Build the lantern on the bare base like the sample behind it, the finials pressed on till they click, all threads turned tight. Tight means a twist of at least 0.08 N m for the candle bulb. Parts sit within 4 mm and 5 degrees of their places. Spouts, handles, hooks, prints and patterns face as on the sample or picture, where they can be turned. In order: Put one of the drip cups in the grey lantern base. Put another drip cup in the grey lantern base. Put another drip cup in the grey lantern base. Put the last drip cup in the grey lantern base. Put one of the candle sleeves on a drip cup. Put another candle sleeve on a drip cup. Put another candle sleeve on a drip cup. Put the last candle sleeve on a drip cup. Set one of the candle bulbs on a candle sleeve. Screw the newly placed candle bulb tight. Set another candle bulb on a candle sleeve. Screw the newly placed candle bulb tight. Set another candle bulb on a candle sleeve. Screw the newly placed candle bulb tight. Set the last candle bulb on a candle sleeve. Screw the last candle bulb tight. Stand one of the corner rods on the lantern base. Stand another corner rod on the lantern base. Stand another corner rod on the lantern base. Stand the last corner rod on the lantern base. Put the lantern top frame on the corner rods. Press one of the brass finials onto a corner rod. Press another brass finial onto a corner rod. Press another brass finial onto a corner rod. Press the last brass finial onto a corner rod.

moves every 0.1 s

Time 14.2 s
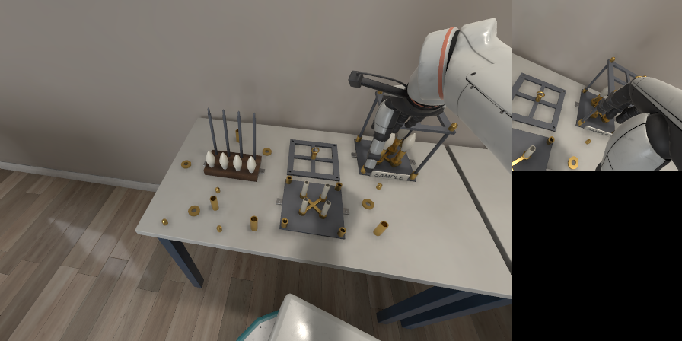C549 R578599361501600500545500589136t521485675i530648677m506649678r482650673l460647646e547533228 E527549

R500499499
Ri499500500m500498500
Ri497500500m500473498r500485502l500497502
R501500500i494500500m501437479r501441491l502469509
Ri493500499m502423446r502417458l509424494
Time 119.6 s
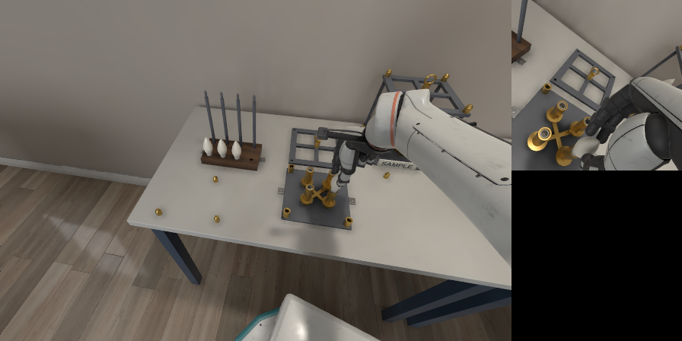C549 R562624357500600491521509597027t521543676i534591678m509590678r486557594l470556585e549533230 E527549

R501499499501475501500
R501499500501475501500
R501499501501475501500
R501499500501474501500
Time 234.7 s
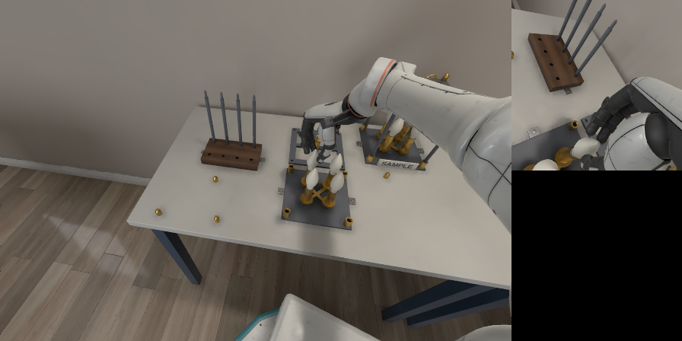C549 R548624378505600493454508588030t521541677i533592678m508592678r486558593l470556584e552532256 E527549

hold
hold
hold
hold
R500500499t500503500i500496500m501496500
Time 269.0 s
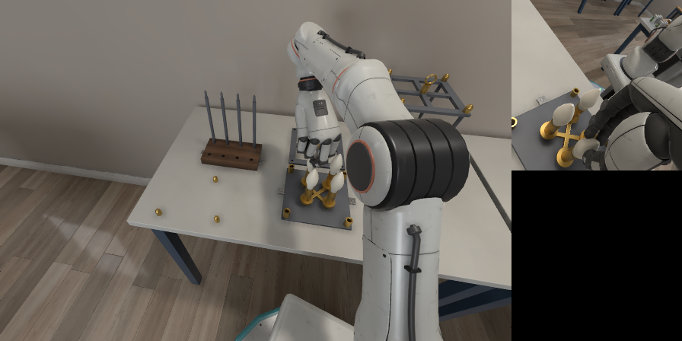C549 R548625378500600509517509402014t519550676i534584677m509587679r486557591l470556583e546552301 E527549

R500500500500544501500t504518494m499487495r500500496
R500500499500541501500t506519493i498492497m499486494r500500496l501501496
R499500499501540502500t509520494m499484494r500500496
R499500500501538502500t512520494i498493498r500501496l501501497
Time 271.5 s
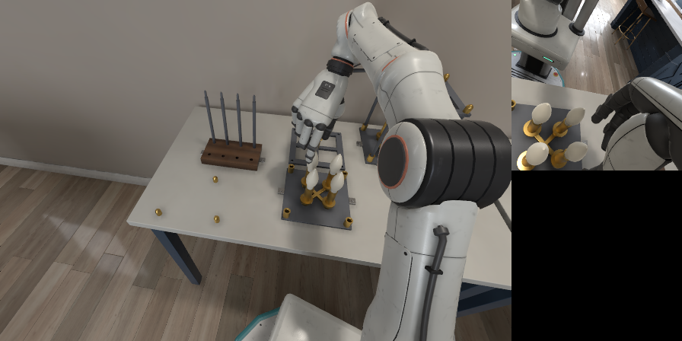C549 R548616378505600507436509424067t521509679i529628681m507567643r486557593l469556582e555551299 E527549

Rt501468496i492527495m502491456l500500502
Ri495514496m501498479
Rt500492498m501498491l501499501
Rm500499493l501499501
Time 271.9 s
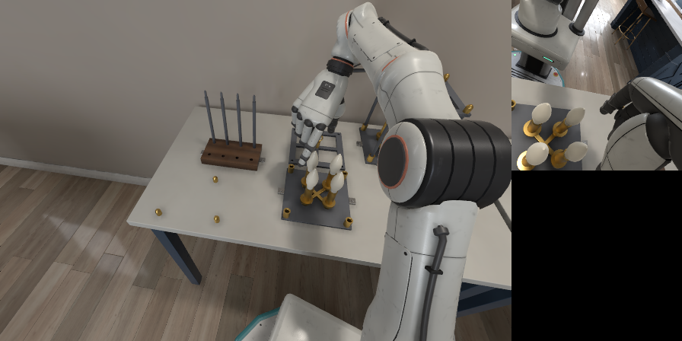C549 R548616378505600507436509424099t522485675i522649676m509561610r486557594l470556584e555551299 E527549

Ri499500500 B500501501
B500507505
B499518513
B498532522
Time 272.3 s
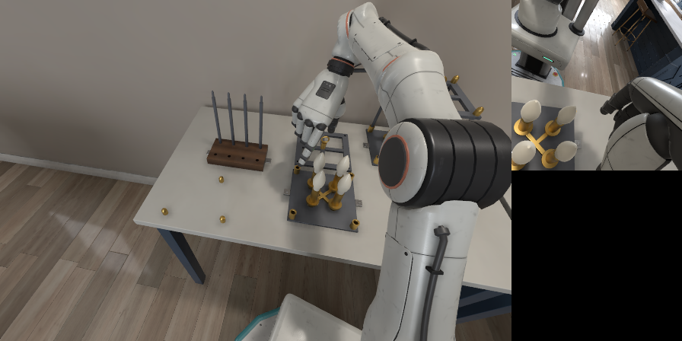C549 R548616378505600508436509424099t522485675i521649676m509562605r486557594l470555584e557551298 E527549

B497544531
B496553537
R499499499 B495559542
B495562544
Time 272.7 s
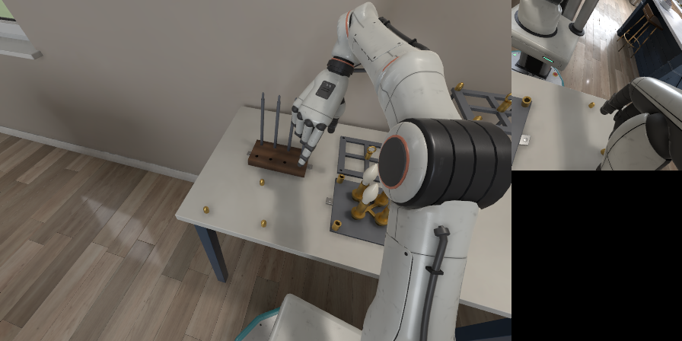C549 R548616378505600507436509424099t522485675i521649676m509562605r486557594l470555584e559550297 E527549

B495560543
B496557541
B496552538
B497542531
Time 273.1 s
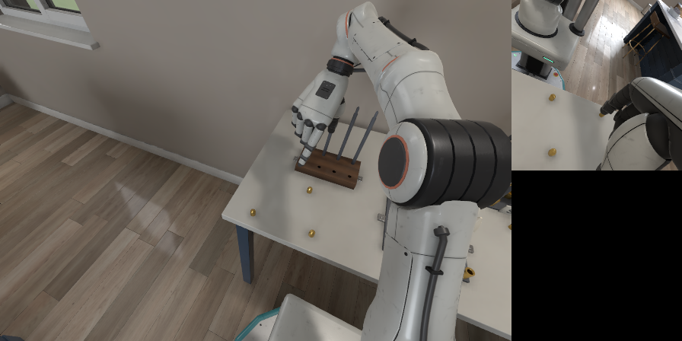C549 R548616378506600507436509424099t522485675i521649676m509562605r486557594l470555584e559550297 E527549

B498531523
B499518513
hold
hold
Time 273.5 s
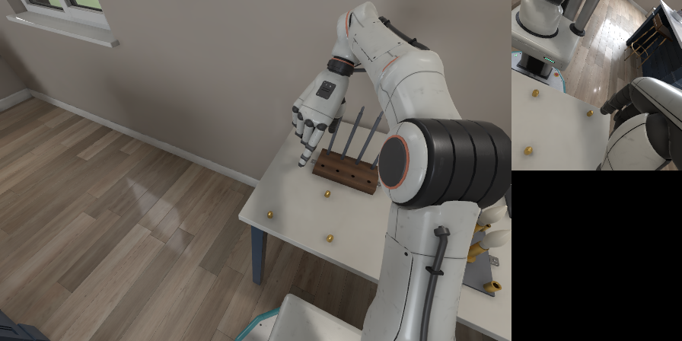C549 R549616378506600507436509424099t522485675i521649676m509562605r486557594l470555584e555550299 E527549

hold
hold
hold
hold
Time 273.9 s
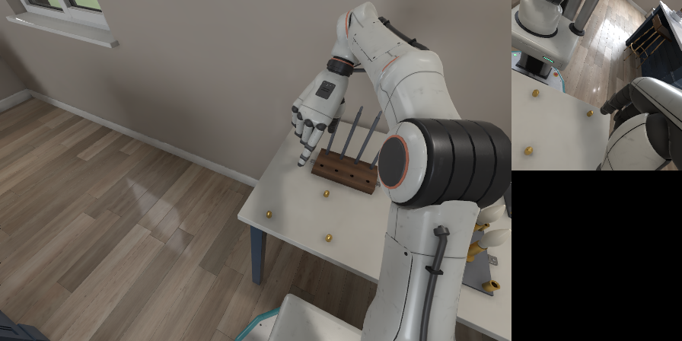C549 R548616378506600507436509424099t522485675i521649676m509562605r486557594l470555584e555550299 E527549

hold
hold
E486498
E459494
E425488
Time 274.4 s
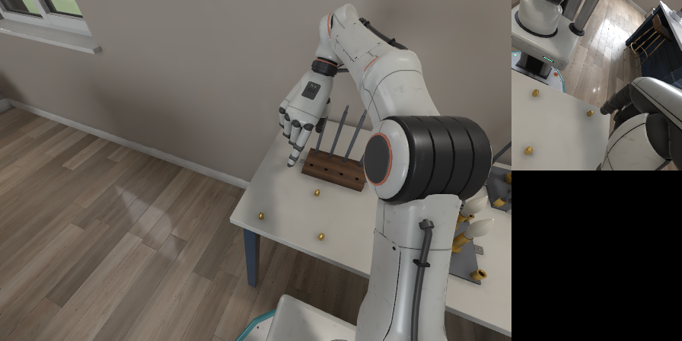C548 R535616382505600508443509418099t522485675i521649676m509562605r486557594l470555584e549551303 E521549

E397484
E384482
E388483
E410486
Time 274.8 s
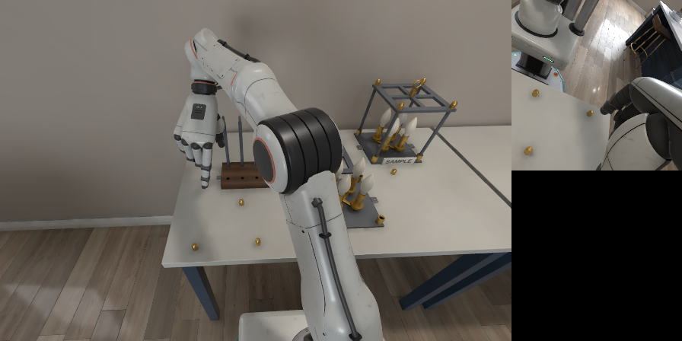C544 R464617379501600509487509401099t522485675i521649676m509562605r486557594l470555584e513552317 E494544

E443491
hold
hold
hold
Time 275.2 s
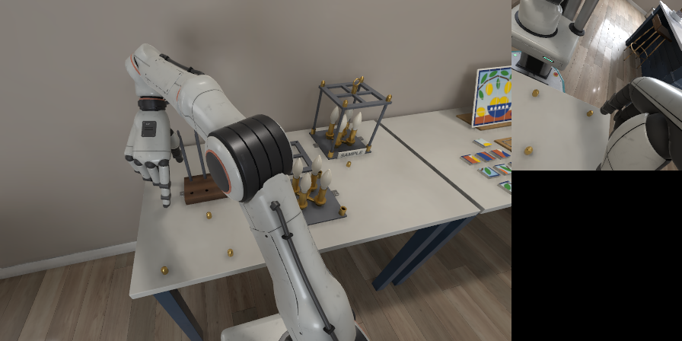C542 R444618372499600509501509400099t522485675i521649676m509562605r486557594l470555584e501552317 E486543

hold
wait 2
R505487502503494502500t500507501i500497501
R509475505507487504500t500512501i500492502
R512470508510483505500t500515501i500489502
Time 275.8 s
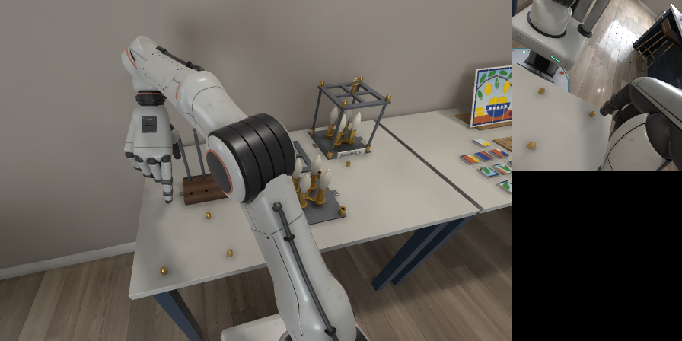C542 R445612374495599514510514402090t522492676i521645677m509562605r486557594l470555584e502550315 E486543

R514472511511479504500t500512500i500489501
R517474515512475503500t499512500i500489500
R518475517513472503500t499513500i500490500
R520477518513469502500t500514500i500490500
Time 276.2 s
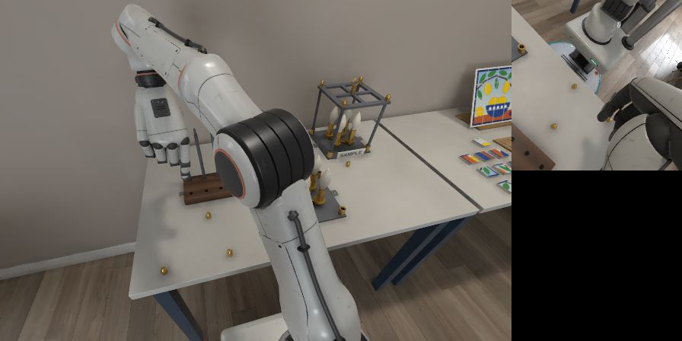C542 R451601381481595527543532415066t521508677i521629678m509562605r486557594l470555584e506545309 E486543

R521479519513467500500t500512500i500489500
R522482522513465499500t500509496i500490499
R523484524513464497500t500508491i500490498
R523486526513463495500t501509484i500488489
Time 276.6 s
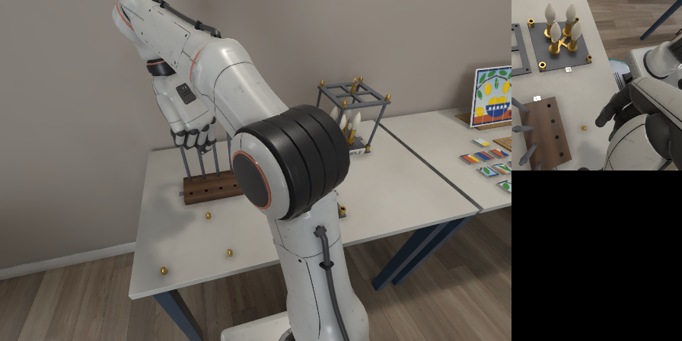C542 R459593391466589529578544455045t521523673i522616677m509562605r486557594l470555584e513540301 E486543

R522488526512463493500i501487482
R522491528511463490500t501504491i502489482
R521494529510464488500t501507493i502490490
R520498530510464487500t502512495i502490497
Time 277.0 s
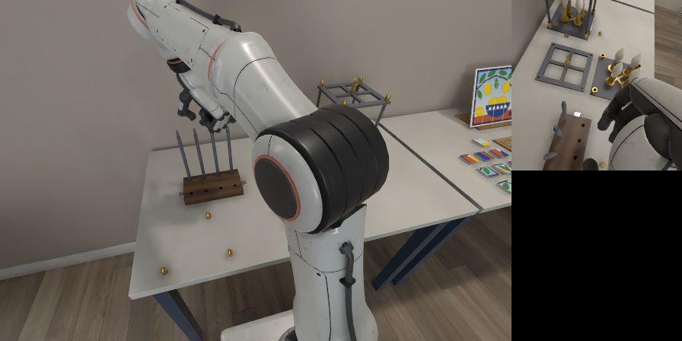C542 R467589402463590522593536511028t523531658i523599657m509562605r486557594l470555584e518537296 E486543

R519501529509466487500t501511496i499501502r500500499
R518504529508468486500t501511497i499501501m500500497r500500496l500501497
R517508529508471485500t499495500i500496499m500501500r499500500l500500501
R514513527508474486500t500498501m500500501r500500501l500500501
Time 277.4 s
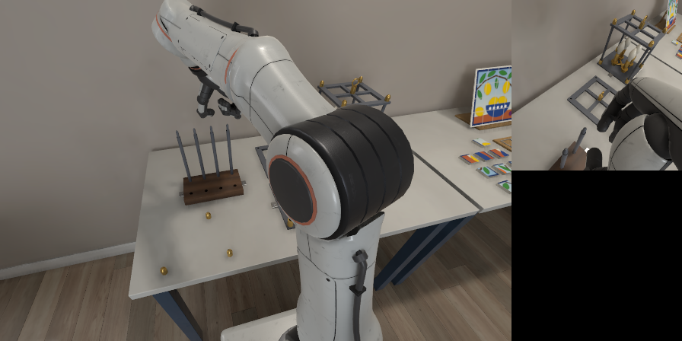C542 R475591415473595515581514557015t524543654i524596658m509562604r486557592l470556583e521536294 E486543

R512518524507476487500t501502500i501499497m500500501r500500501l500500501
R509521518506481488500t502511497i501496496m500500497r500501497l500501497
R506521512505486491500t500499500i500498500m500500501r499500500l501500500
R503513506503492495500t500500499i501493499m500500499r500500499l501500499
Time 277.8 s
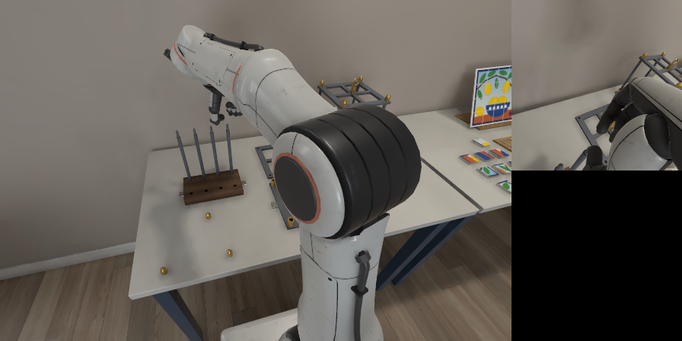C542 R479600423486598515561497579009t525546653i525591655m509562603r486558592l470556583e522536293 E486543

R502505501t500504498i501491498m500500496r500500496l500500497
Rt500499501i500501501m500500501r500500501l500500501
R501499499i499505502m500500503
Rm500500503r500500503
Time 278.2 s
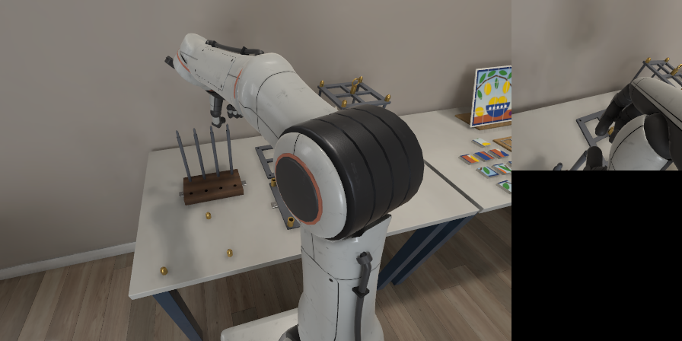C542 R480602424487598516559495581010t524544654i525589656m509561604r486557593l470556584e522536293 E486543

Rm500501501r500500501
hold
R501499500
hold
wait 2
